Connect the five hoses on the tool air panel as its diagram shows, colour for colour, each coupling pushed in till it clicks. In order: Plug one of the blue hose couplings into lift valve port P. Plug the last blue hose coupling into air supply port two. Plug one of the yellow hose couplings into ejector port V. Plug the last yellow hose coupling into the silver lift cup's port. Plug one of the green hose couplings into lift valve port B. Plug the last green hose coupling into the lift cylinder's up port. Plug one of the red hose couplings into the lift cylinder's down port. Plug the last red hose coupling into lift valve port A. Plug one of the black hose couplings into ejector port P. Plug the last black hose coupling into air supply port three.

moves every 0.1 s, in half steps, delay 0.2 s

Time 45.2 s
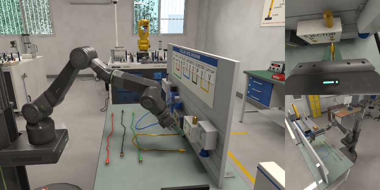C519 R549620456565576506510500400012e433536488

R511498503501498497500
R512498504
R514498503501500497500
R519498504
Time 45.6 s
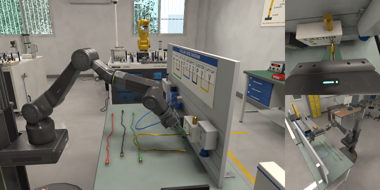C519 R551620456565576507510500401012e435538488

R522500505500500496500
R526500505499500494500
R526500505500500493500
R525500503
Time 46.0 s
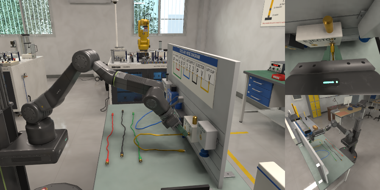C519 R552620456565576507510500401012e436539487

R526500505
hold
hold
R514498503500500496500
R502498503499500498500
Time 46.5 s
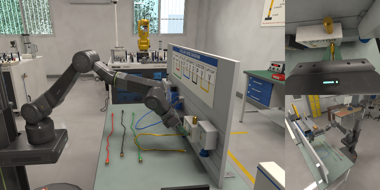C519 R553620456565576507510500401012e437540487

R495498503
R492498503
R490498504
hold
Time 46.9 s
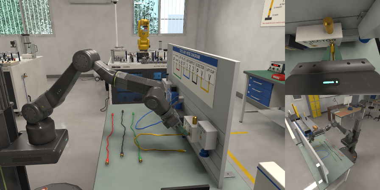C519 R553620456565576507510500401012e436539488

hold
R497496502500500500500 B500500500
hold
hold
R497496502
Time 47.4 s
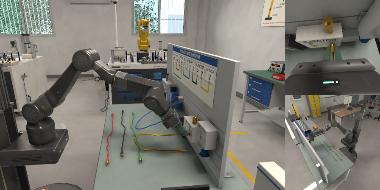C519 R553620456566575506510500401012e436538488

R498498501
hold
hold
hold
R497498502500500500516
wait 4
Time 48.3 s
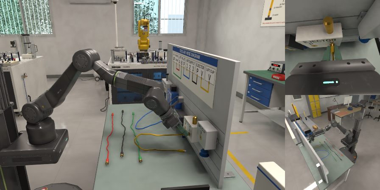C519 R553620456566575506510500401012e436538488

hold
R497496502
R488492500
R474486500
R455476500501502502500
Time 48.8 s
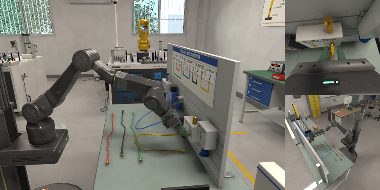C519 R553620456566575506510500401028e436538488

R439466500500508500500
R432464505500526500500
R438470510499542498500
R455484523499542498500
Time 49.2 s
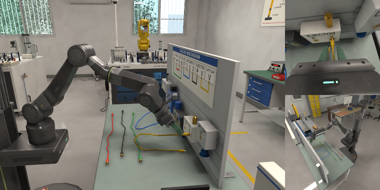C519 R544615455566575505507500400028e429531489

R475496532499538498500
R493510530499534498500
R504522528499532498507
R509538522500530500500
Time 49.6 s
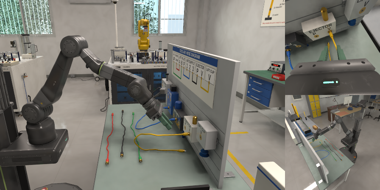C519 R534612459565575486479500402028e421523497

R512552519502526499500
R506566510503516501500
R501568506
R498548501499500498500
